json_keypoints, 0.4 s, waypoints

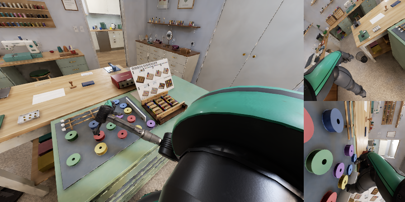R 580 -276 74, 8 -71 -70, 99 12 -1, 46, tips 15 5 124, 15 88 125, 6 44 74, -10 40 66, -21 39 60. L 396 451 455, 0 0 -100, -100 0 0, 96, tips 15 12 123, 21 -106 124, 4 -106 125, -13 -107 122, -28 -104 102. Base. Head -48 37. Camera 102 -64 562, 50 -59 -63, -74 -67 4
{"right": {"points": [569.8, -190.3, 158.1, 547.1, -279.8, 74.6, 612.6, -271.6, 74.1], "thumb": [15.3, 5.0, 124.3], "index": [15.5, 88.2, 125.4], "middle": [6.1, 43.9, 74.1], "ring": [-9.9, 40.3, 66.1], "little": [-21.3, 39.3, 59.5]}, "left": {"points": [395.8, 450.7, 574.9, 338.3, 450.9, 454.7, 454.3, 450.9, 455.2], "thumb": [15.1, 12.0, 123.1], "index": [21.1, -105.7, 124.2], "middle": [4.0, -106.2, 125.3], "ring": [-12.5, -106.9, 121.5], "little": [-28.1, -104.4, 102.2]}, "base": [0.0, 0.0, 0.000], "head": [-0.837, 0.647]}

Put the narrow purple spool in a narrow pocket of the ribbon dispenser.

{"right": {"points": [575.4, -193.7, 104.9, 552.1, -282.9, 21.4, 617.1, -275.4, 20.8], "thumb": [15.3, 5.1, 124.3], "index": [15.5, 88.3, 125.4], "middle": [6.1, 43.8, 73.8], "ring": [-10.0, 40.3, 65.8], "little": [-21.1, 39.3, 59.4]}, "left": {"points": [395.8, 451.0, 574.8, 338.3, 451.2, 454.6, 454.3, 450.9, 455.1]}, "base": [0.0, 0.1, 0.000]}
